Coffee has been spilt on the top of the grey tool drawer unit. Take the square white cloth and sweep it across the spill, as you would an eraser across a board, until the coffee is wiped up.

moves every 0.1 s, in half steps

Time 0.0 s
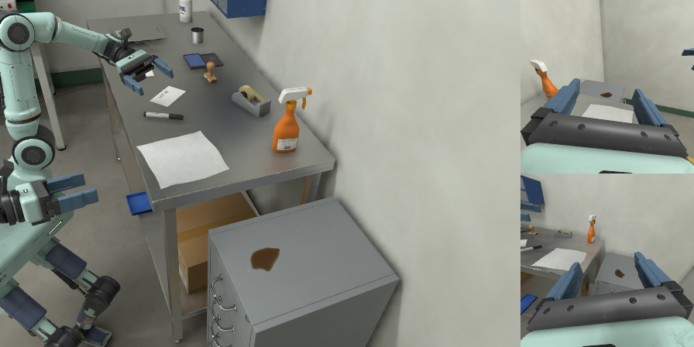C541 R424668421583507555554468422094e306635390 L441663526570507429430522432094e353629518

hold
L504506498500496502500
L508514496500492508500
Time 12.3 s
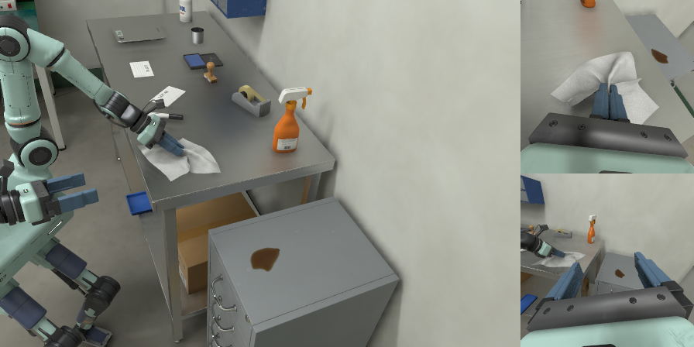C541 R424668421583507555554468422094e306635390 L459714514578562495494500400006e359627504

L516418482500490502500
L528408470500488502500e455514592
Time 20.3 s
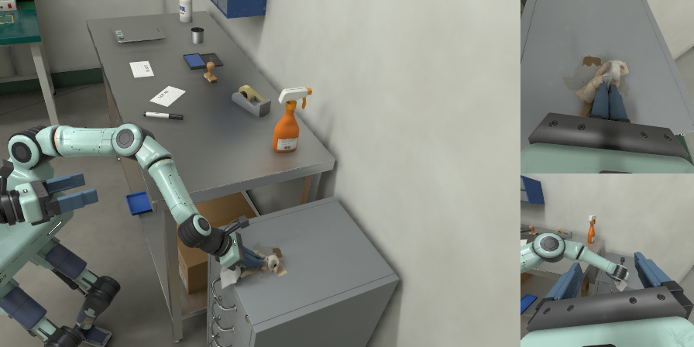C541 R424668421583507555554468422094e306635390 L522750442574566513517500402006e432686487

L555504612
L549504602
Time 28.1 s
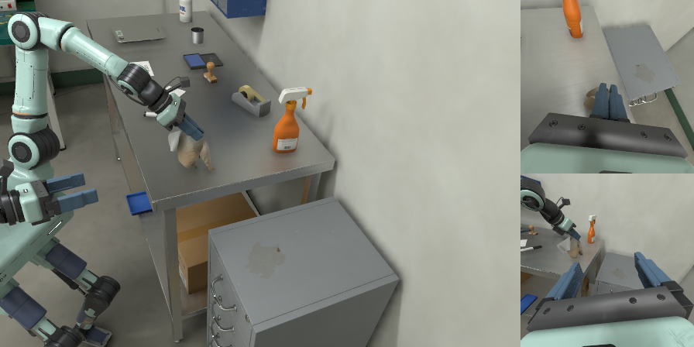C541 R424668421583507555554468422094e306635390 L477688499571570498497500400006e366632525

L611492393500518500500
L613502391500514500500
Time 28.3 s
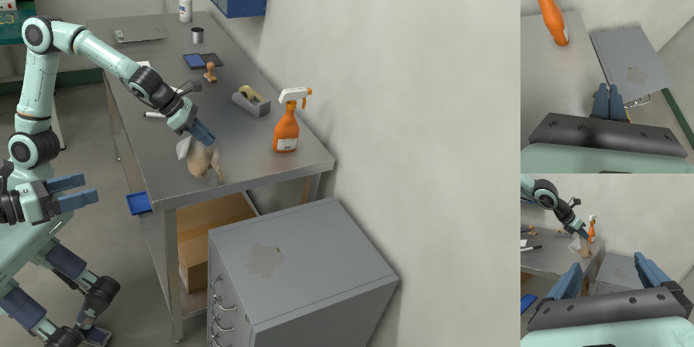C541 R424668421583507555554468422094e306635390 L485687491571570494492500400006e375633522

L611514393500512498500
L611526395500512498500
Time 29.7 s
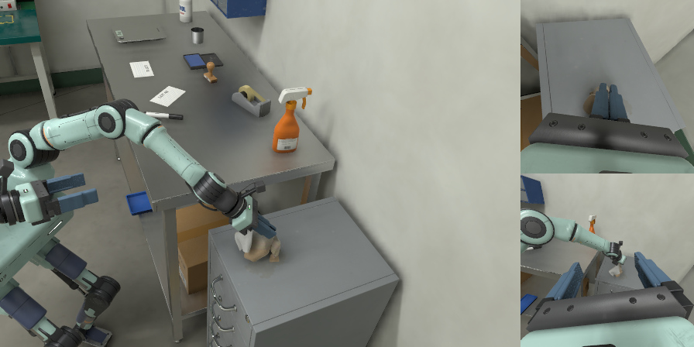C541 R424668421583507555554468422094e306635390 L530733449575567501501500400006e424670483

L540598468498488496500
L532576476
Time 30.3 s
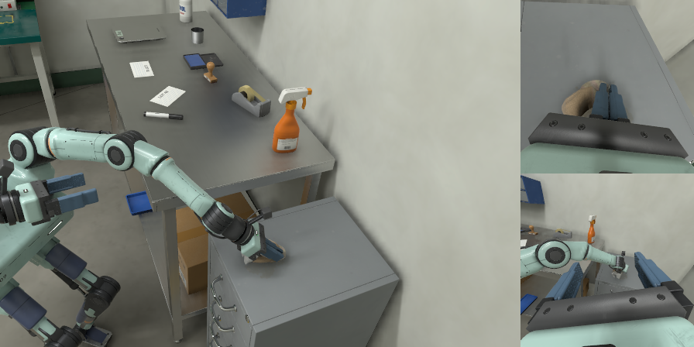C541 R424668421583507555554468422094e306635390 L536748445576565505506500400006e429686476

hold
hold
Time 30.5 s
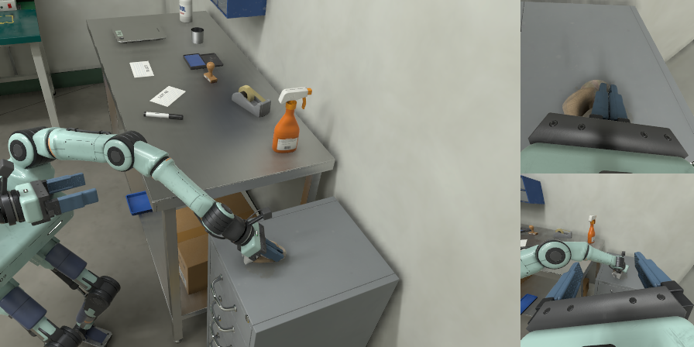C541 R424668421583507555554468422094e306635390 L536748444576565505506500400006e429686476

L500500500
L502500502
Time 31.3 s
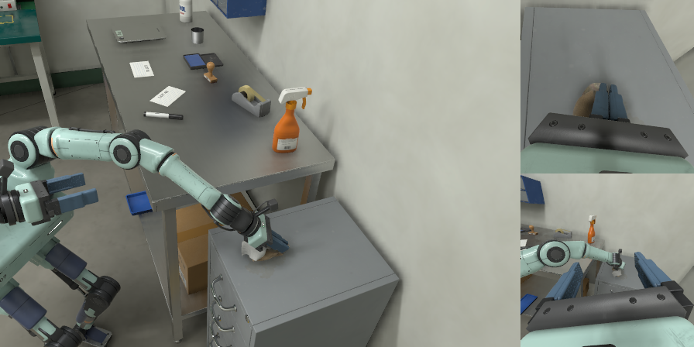C541 R424668421583507555554468422094e306635390 L541748454575566505507500400006e431688481

L512502524
L492502476
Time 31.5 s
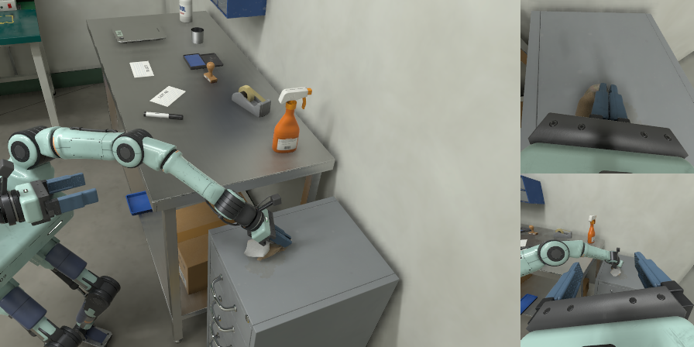C541 R424668421583507555554468422094e306635390 L543748459575566505507500400006e432689483

L471504428
L459502404
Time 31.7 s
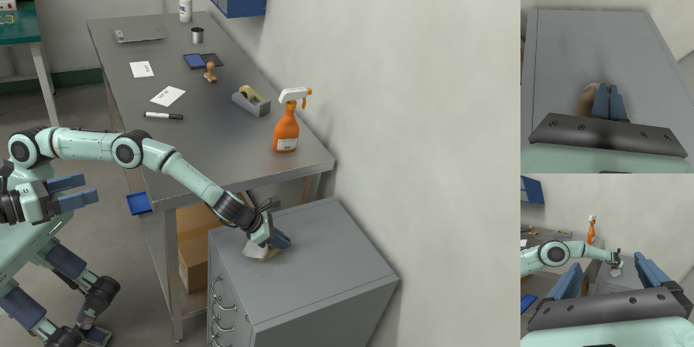C541 R424668421583507555554468422094e306635390 L541748455575566505507500400006e432689481

L457502398
L461500412
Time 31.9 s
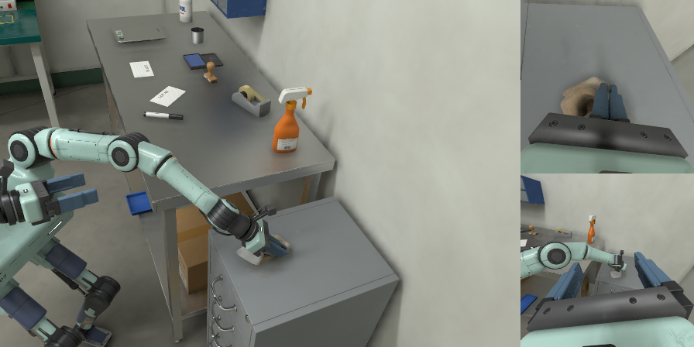C541 R424668421583507555554468422094e306635390 L538748447575566505507500400006e430689477

L476502460
L492502516
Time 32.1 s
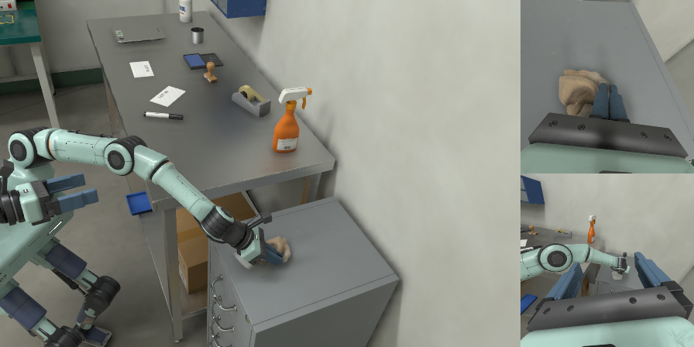C541 R424668421583507555554468422094e306635390 L535748441575566505507500400006e429688474

L507502568
L515502598
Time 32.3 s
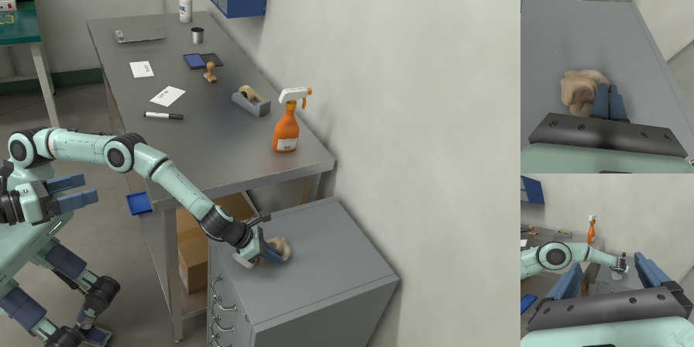C541 R424668421583507555554468422094e306635390 L536749445575566506508500400006e429686476

L517502612
L519502616
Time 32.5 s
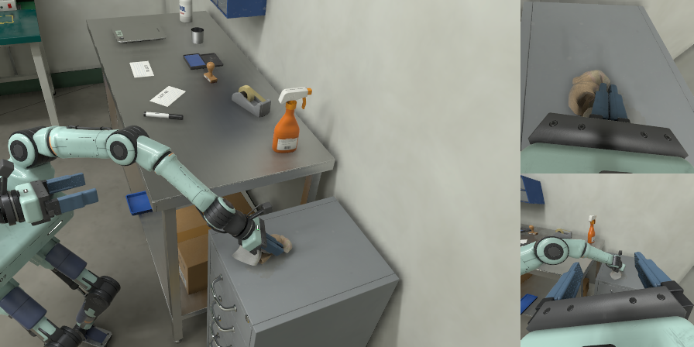C541 R424668421583507555554468422094e306635390 L537749453575566505507500400006e430684481

L517502610
L515502596
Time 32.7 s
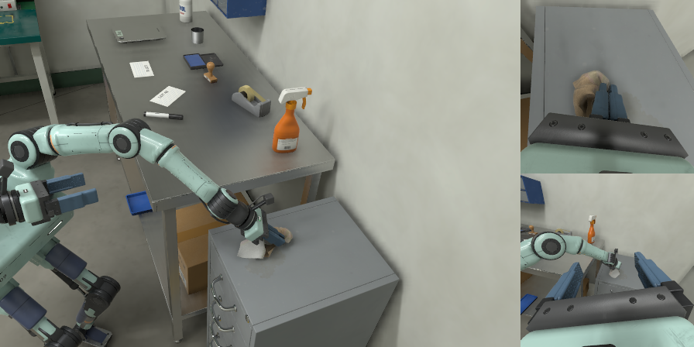C541 R424668421583507555554468422094e306635390 L538749462575566505507500400006e430682486

L511502566
hold
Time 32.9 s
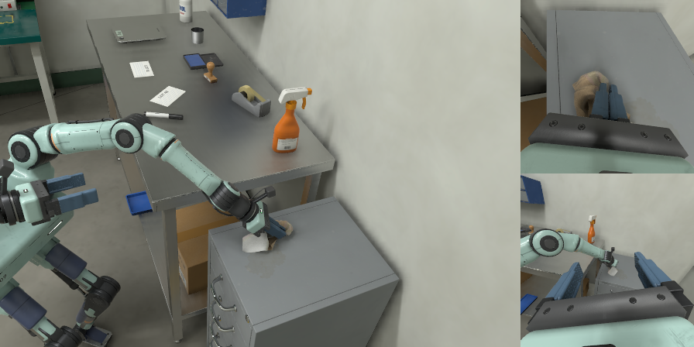C541 R424668421583507555554468422094e306635390 L539749468575566505507500400006e431681489

L502500514
hold
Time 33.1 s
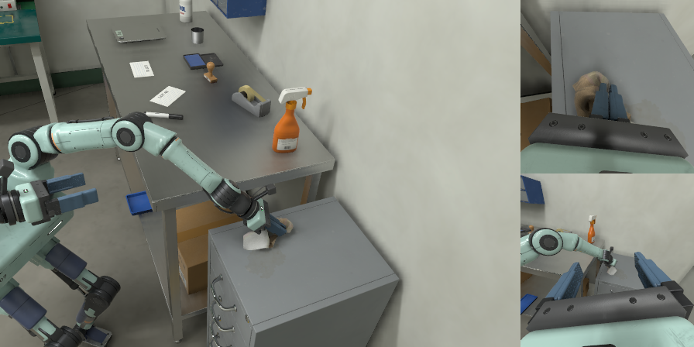C541 R424668421583507555554468422094e306635390 L540749470575566505507500400006e431681490

hold
L500500502
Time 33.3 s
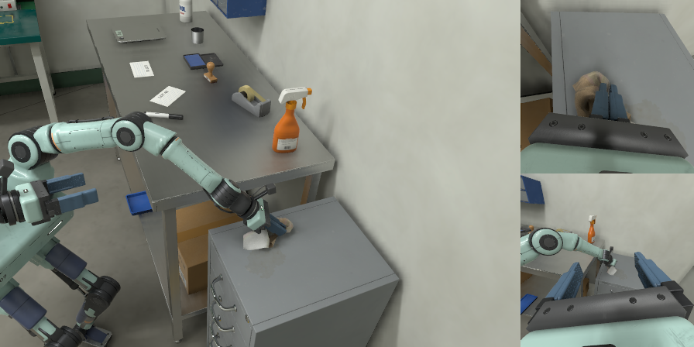C541 R424668421583507555554468422094e306635390 L540749470575566505507500400006e431681490

L498496500
L492480504500496500500
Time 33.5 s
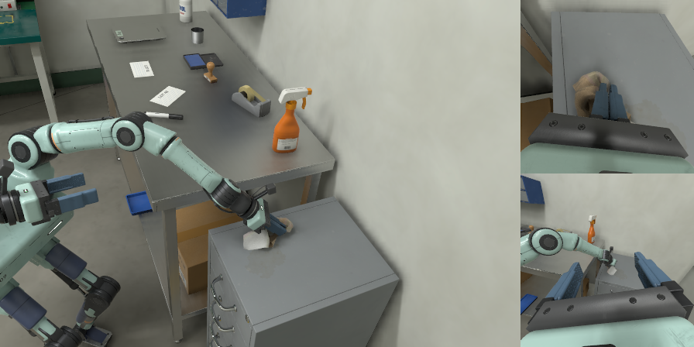C541 R424668421583507555554468422094e306635390 L540749470575566505507500400006e431681490

L486456510500492500500
L476426516500488500500
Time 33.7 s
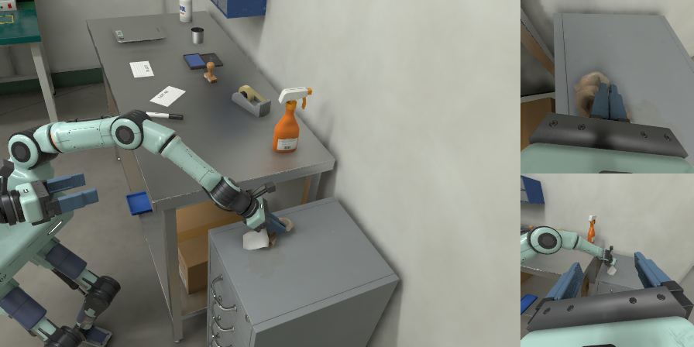C541 R424668421583507555554468422094e306635390 L539747470575566506509500400006e430679491

L468402520500484500500
L460382524500480500500
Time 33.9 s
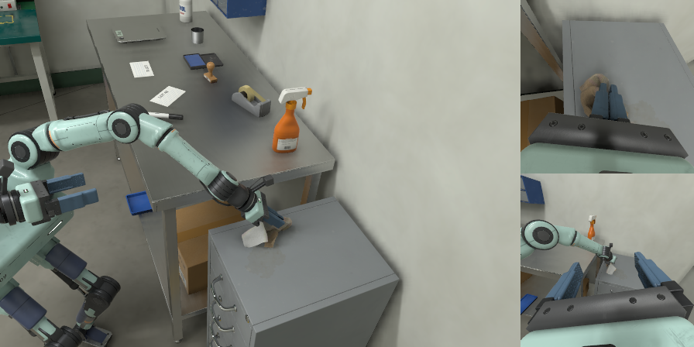C541 R424668421583507555554468422094e306635390 L537740472575566509512500401006e428673491

L456370528500478500500
L452362530500476502500
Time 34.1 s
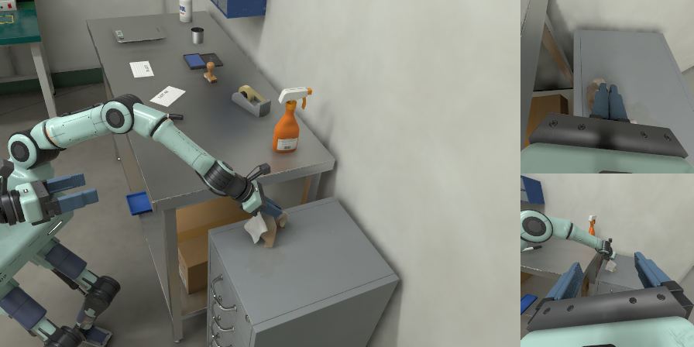C541 R424668421583507555554468422094e306635390 L534731474574565513518500402006e424667493

L450362530500476502500
L446362532500474502500
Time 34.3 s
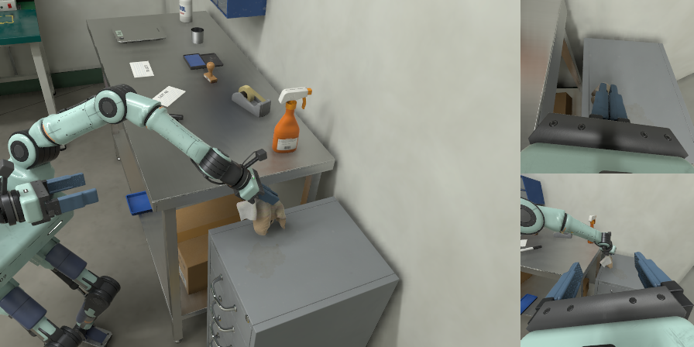C541 R424668421583507555554468422094e306635390 L530720476573566518524500403006e421661495

L442366535500474502500
L430372543500472500500
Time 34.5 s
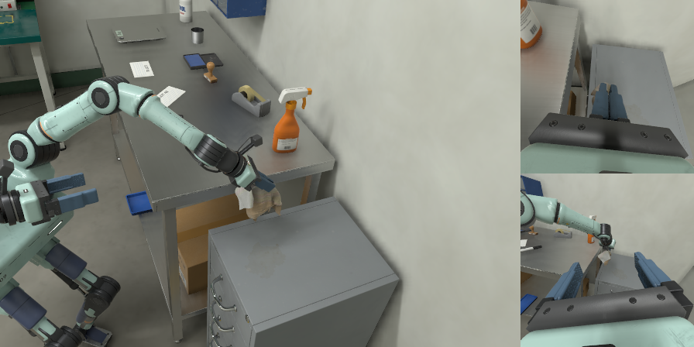C541 R424668421583507555554468422094e306635390 L527712478572566522529500404006e417656496

L418382549500472500500
L404398557500474500500
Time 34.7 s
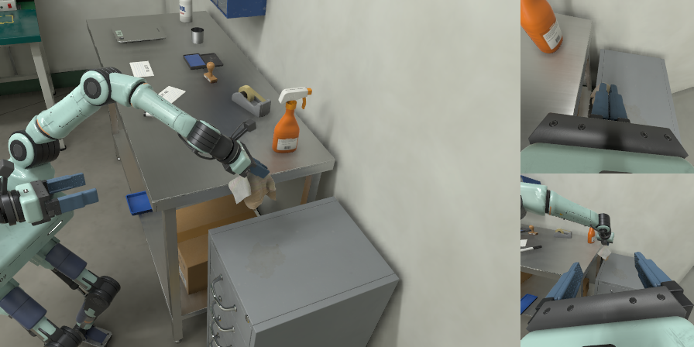C541 R424668421583507555554468422094e306635390 L520700482570566528537500407006e412651498

L393416565500476500500
L383438571500480502500
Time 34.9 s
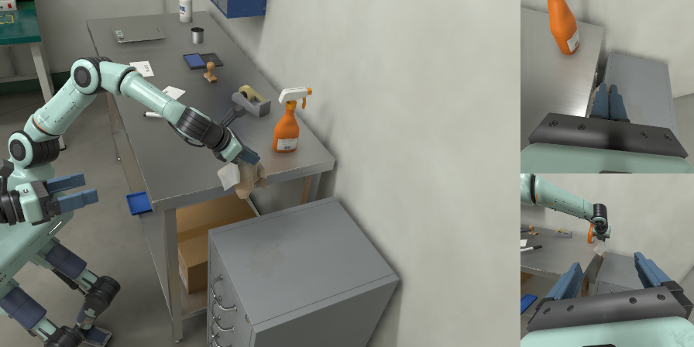C541 R424668421583507555554468422094e306635390 L512692487568566532543499410006e406645502

L375458575502482502500
L371476577502484502500
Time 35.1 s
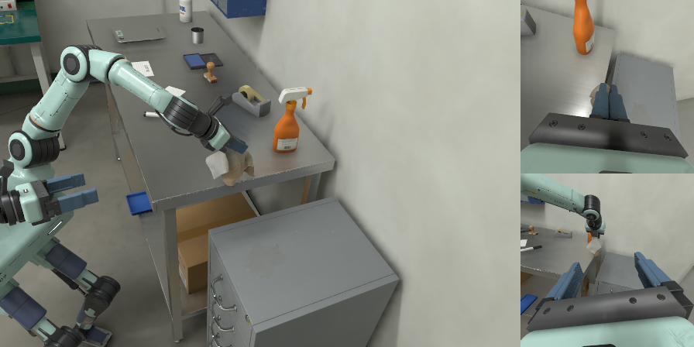C541 R424668421583507555554468422094e306635390 L503688492566566536548500412006e399640507

L369490577502484500500
L367502577500482500500
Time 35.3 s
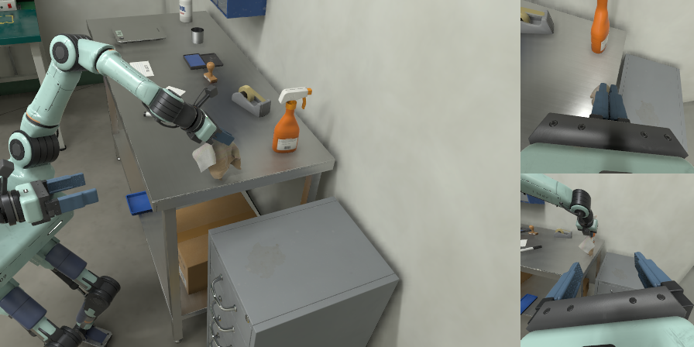C541 R424668421583507555554468422094e306635390 L493687498565566539551500414006e391637513

L367514577500480500500
L371530575500484500500
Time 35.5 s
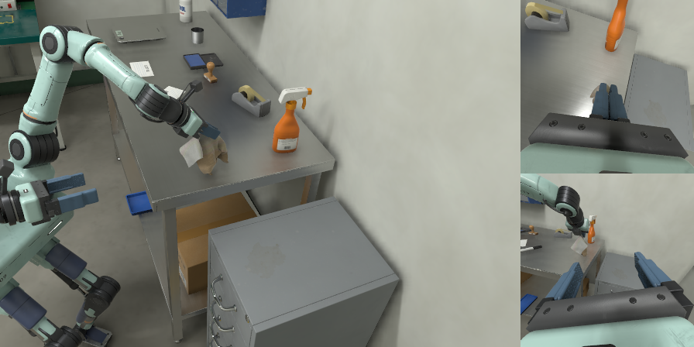C541 R424668421583507555554468422094e306635390 L483687504563566542555500417006e384634519

L377550571
L389576563502496500500
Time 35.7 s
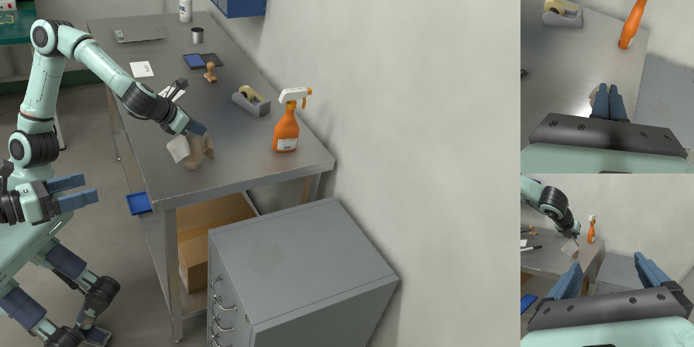C541 R424668421583507555554468422094e306635390 L473690510562565544558500419006e376633524

L404596555502502500500
L424606543502504500500
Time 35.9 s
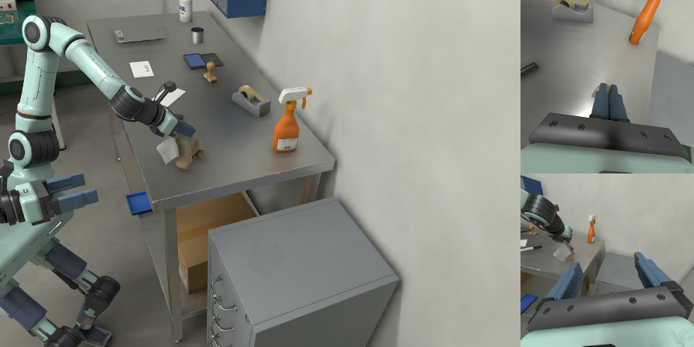C541 R424668421583507555554468422094e306635390 L465696514562565545558500419006e370633527

L444608530500506500500
L462596518
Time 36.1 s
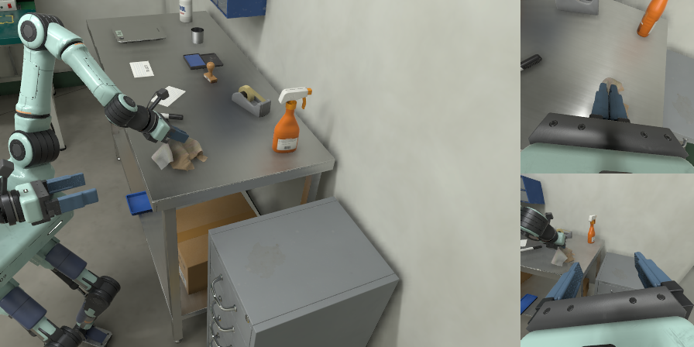C541 R424668421583507555554468422094e306635390 L460705517563564544557500418006e368633529

L476580512500504500500
L486552504
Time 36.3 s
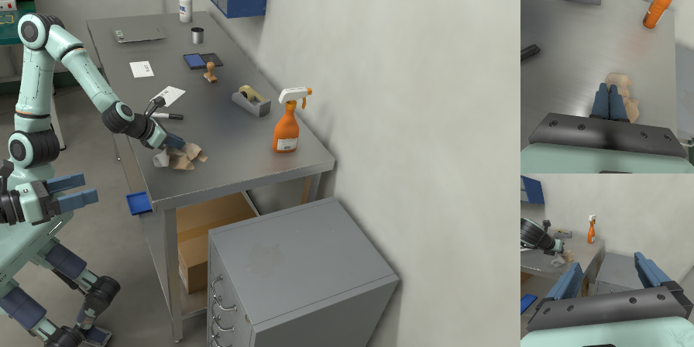C541 R424668421583507555554468422094e306635390 L458711518563564543556500417006e369633528

hold
hold
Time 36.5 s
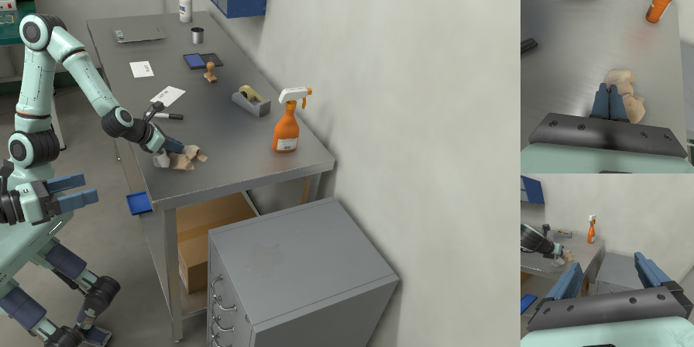C541 R424668421583507555554468422094e306635390 L457715519563564543556500417006e370633528

hold
hold
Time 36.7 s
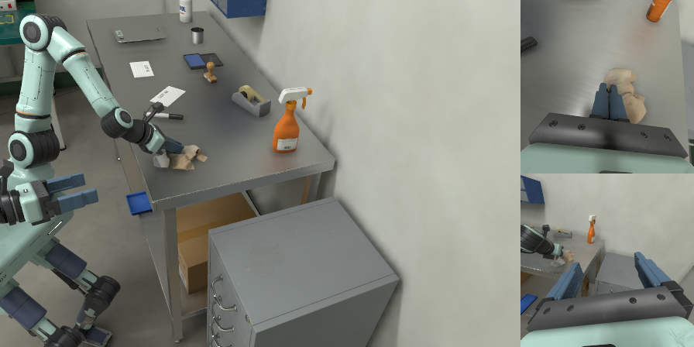C541 R424668421583507555554468422094e306635390 L457715519563564543556500417006e370633528

hold
L500500500
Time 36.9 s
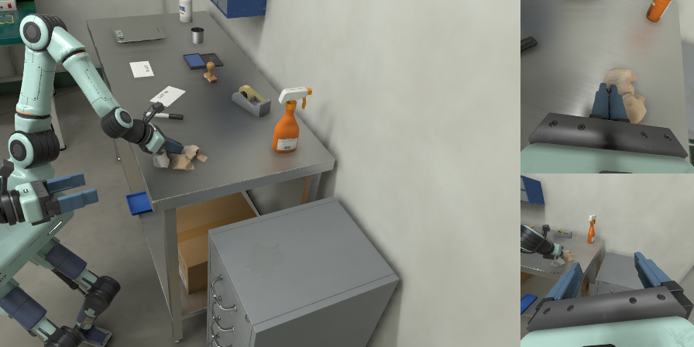C541 R424668421583507555554468422094e306635390 L457715519563564543556500417006e370633528

hold
L500500500500500500540
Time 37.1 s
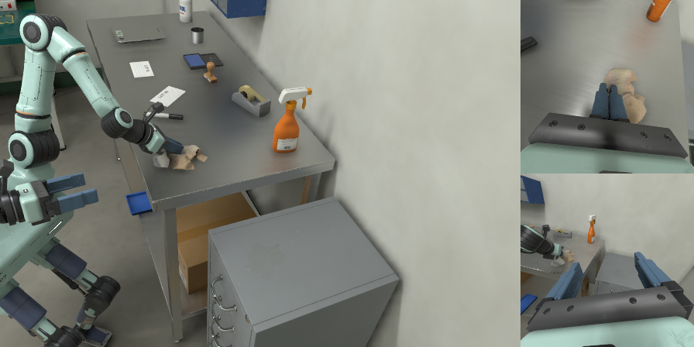C541 R424668421583507555554468422094e306635390 L457715519563564543556500417006e370633528

L500498500500500500540
L500496500500500500540
